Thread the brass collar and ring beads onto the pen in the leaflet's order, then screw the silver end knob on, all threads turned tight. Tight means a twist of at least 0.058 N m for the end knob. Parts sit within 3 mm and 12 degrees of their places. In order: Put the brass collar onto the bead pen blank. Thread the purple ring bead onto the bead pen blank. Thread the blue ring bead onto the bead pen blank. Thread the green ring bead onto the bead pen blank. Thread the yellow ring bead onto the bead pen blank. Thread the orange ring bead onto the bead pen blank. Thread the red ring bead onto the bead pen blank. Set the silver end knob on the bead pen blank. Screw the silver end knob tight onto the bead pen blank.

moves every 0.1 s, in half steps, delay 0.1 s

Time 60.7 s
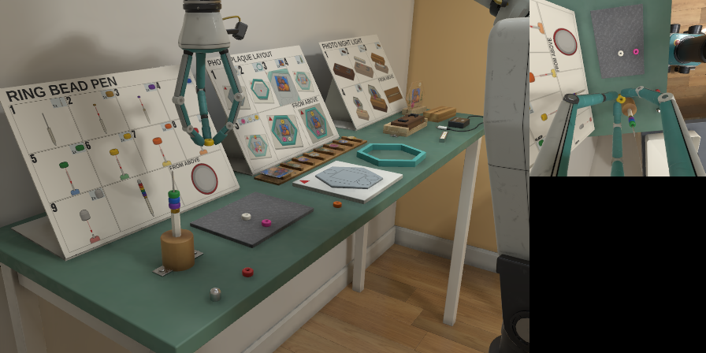C520 R477559458500600500530500405010t500494699i512506699m487507699e560478491

R451486386500474500500
R460494407499480502500
R471498432499486502500m508497497
R483498456499490502500
hold
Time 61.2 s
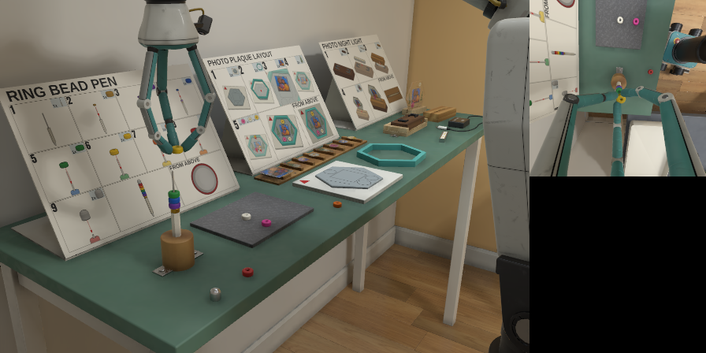C520 R468556436500600500546500411010t500494699i512506699m487507699e548479476

hold
R500498496500500500500
hold
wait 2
Ri492497498m508498498
R500502500
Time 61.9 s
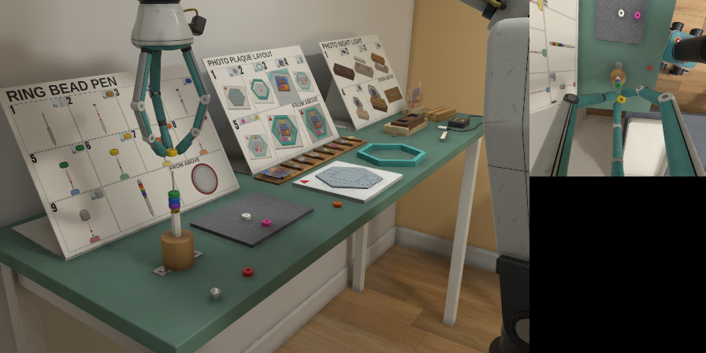C520 R467556434500600500548500412010t500494699i512506699m487506699e547479475

R498510504
R498522508
R498534508
R499538506
R501536503
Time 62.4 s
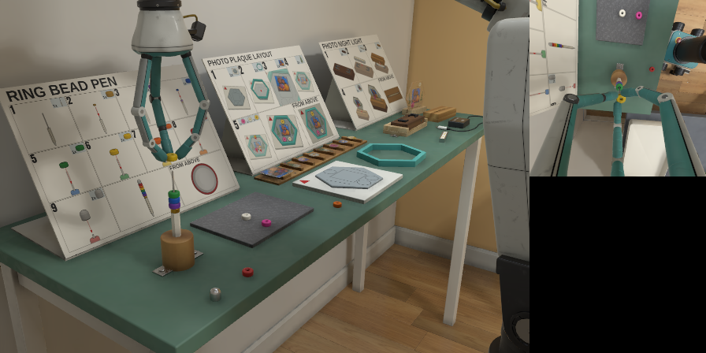C520 R466559435500600500548500412010t500494699i512506699m487507699e546481475

R500534500
R501538498
R501542498
R500540496m507497498
R501528498t500501500i496499499m504498499
